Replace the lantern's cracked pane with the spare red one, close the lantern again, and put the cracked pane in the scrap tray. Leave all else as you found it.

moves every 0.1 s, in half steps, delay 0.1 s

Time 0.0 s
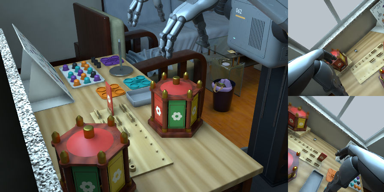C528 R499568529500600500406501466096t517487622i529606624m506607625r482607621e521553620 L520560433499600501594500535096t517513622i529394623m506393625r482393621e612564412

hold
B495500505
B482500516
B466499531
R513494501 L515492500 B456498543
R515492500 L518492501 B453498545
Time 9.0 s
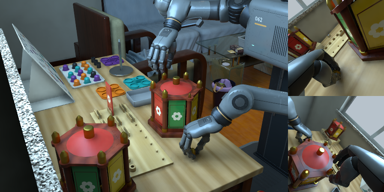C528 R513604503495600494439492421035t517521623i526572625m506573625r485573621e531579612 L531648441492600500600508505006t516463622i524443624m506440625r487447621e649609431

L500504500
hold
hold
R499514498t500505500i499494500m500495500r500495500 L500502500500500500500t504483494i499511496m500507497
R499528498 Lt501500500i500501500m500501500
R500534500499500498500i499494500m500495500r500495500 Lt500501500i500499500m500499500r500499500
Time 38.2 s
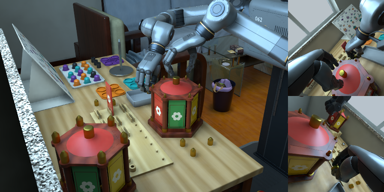C528 R499630508495600494439492421006t517538622i525561624m506560625r487555621e534589616 L523597484493600502600507504042t516482624i526424625m506424625r485423621e620582431

R500572500 L489514505
R500548500
R502530499
R502518499 L502500499
R500510500
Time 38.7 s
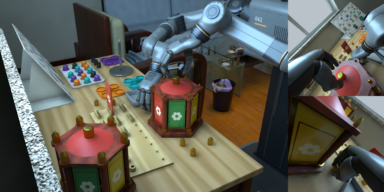C528 R499647507495600494439492421007t517537623i525560624m506560625r487555621e536596616 L521600485492600500600508504042t516482624i526424625m506424625r485423621e618583433

hold
Rt505527488i499484493m500490495
Rt505530486i499482492m500489495
Rt506533483i498480491m500488494
hold
L498502501
hold
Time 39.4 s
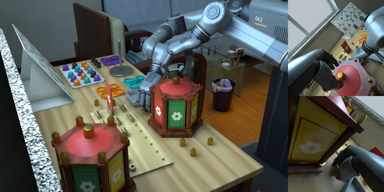C528 R499648507495600493439492421006t517537622i525560624m506560624r487555621e536596616 L521600485492600500600508504042t516482624i526424625m506424625r485423621e618583432

hold
hold
Rt503517493i499490496m500493497 L501512502t500495500i500505500m500505500r500505500
R500500500t500499500i500499500m500499500 L501522502
Ri500501500m500501500r500501500 L501526502500498500500i500505500m500505500
Rt500499500i500501500m500502500r500502500 L501524502t500496500i500505500m500505500r500505500
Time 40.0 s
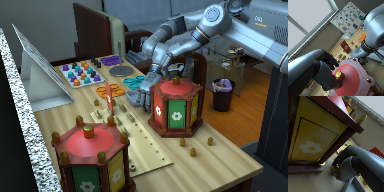C528 R499648507495600493439492421007t517537622i525561624m506560625r487555621e536596616 L521602485492600500600508504038t516480624i526426625m506426625r485426621e618584433

Rt500499500i500502500m500503500r500503500 L501514502t500496500i500505500m500505500r500504500
R501498502t500498500i500502500m500503500r500504500 Lt500496500i500505500m500505500r500504500
R501482502t500490500i501509500m500509500r499511500 Lt500495500i500505500m500505500r500504500
R500460500500502500500t500486501i501514500m500512500r499511500 L502500499t500496500i500505500m500505500r500504500
R499428498500504500500t500489501i501510500m500508500r499512500 Lt500496500i500505500m500505500r500504500
